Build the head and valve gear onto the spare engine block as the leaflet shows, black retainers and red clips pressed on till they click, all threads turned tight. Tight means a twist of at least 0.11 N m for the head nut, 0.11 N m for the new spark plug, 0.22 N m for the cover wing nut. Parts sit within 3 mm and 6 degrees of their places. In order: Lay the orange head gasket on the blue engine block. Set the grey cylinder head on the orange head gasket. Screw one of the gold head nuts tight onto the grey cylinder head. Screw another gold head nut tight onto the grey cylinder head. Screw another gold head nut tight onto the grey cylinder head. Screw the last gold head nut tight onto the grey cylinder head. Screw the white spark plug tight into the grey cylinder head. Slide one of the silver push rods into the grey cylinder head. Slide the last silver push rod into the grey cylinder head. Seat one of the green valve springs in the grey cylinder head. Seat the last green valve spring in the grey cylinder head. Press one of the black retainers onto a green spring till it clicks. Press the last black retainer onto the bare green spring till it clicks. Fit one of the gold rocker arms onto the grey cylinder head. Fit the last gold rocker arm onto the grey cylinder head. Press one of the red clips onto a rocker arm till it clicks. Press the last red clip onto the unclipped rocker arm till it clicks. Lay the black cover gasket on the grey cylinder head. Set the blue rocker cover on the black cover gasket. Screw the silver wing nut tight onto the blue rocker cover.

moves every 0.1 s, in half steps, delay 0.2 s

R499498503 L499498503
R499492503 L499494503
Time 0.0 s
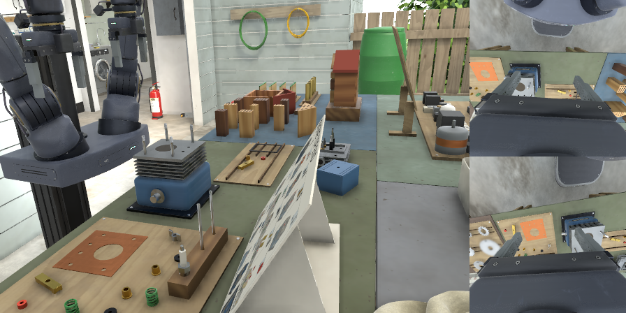C520 R400536466500600500539500592110e334475507 L421530542500600500539500592110e408473620

R499480503e500482500 L499482503e500482500
R499470503e500468500 L499470503e500468500
R497470503e500466500 L497470503e500466500
R497482503e500482500 L497484503e500482500
hold
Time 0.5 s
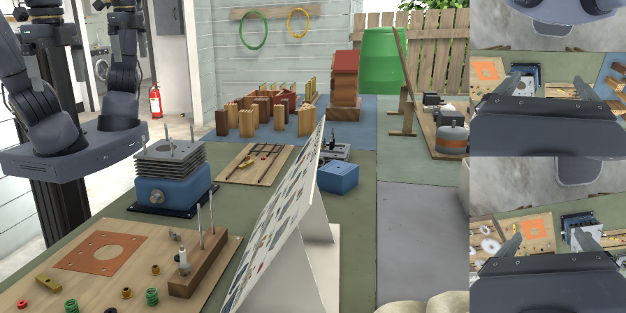C520 R400531466500600500539500592110e334470507 L421525542500600500539500592110e408468620

hold
hold
B505498499
L499498503 B515492497
R502500499 B527485494
B538479491
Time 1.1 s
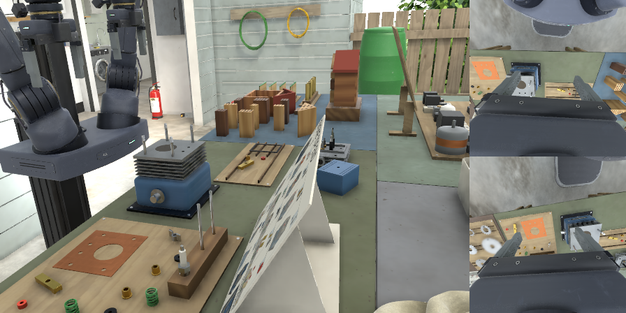C520 R400530465500600500539500592110e335470505 L421524542500600500539500592110e409467617

B547475488
B553472487
B555471487
B555470487
B552472487
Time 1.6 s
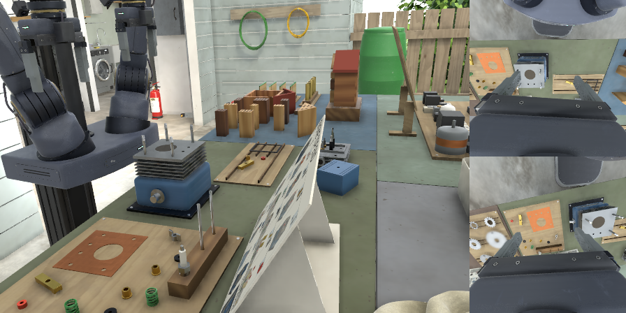C520 R412530443500600500543500590110e349470484 L436525519500600500543500590110e428467593

B547475489
B537480491
B527486494
B514493497
R498498505
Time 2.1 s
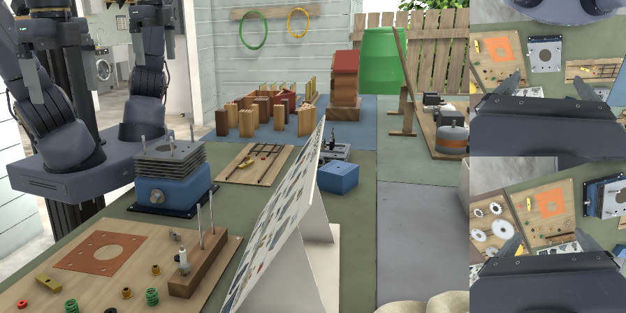C520 R424530419500600500546500589110e361469465 L451525494500600500546500589110e444467571

hold
hold
hold
hold
hold
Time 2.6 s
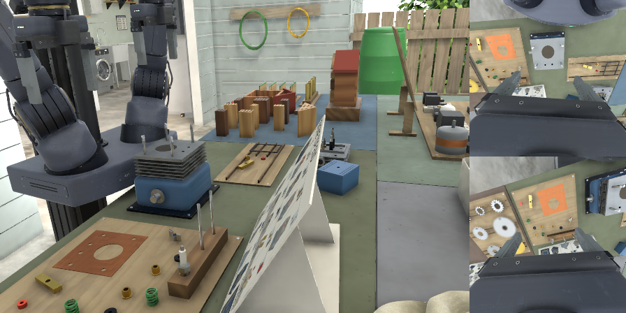C520 R424530418500600500547500588110e362470464 L451524492500600500547500588110e445467570

hold
R496514506500508500500 L519508513500502500500
R493532510500518500500 L543520522500504500500
R489548514500528500500 L569532534500508500500
R485558516500534500500 L581538542500510500497
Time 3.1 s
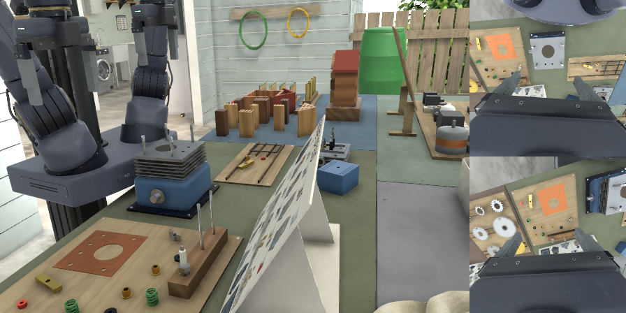C520 R424532418500600500550500587110e361469464 L454526493500600500547500588110e445468571

R484566518500538500500 L589544545500510500500
R486568517500538500490 L591544544499510498492
R486568517500538500500 L592544546499510498500
R483568517501538502479 L592544546499510498487
R485564516501538502500 L588546543500510500500
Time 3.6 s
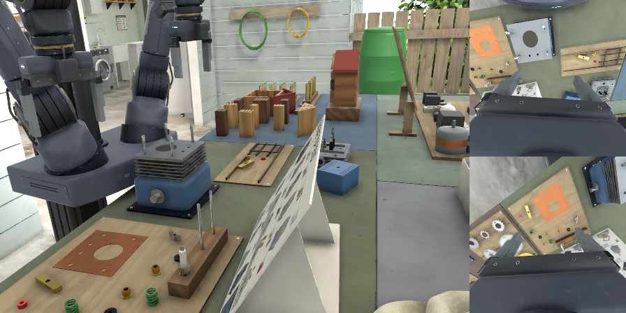C520 R421549421500600501574500567110e361469466 L476537503500600500555500584103e450469577

R485564516500536500470 L587544541500510500495
R486566517500536500500 L588544543499510498500
R486566517500536500488 L588546543499510498500
R485564516500538500500 L586548542500510500500
R485564516500538500491 L586548542500510500500
